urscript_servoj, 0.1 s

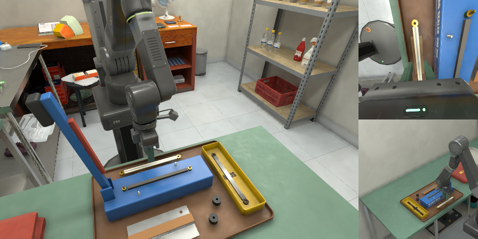R joints -7 40 109 0 32 102, 449 -14 70, 0 0 -100, 100 -8 0, 29. Torso joints 484. Base. Camera 928 -133 573, -73 35 -59, 44 90 -1
servoj([-0.1300, 0.6932, 1.8956, 0.0070, 0.5503, 1.7776])
rq_move(188)
set_torso([0.484])
set_base([0.000, 0.000, 0.0000])

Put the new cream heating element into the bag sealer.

servoj([-0.1299, 0.7033, 1.8947, 0.0073, 0.5413, 1.7773])
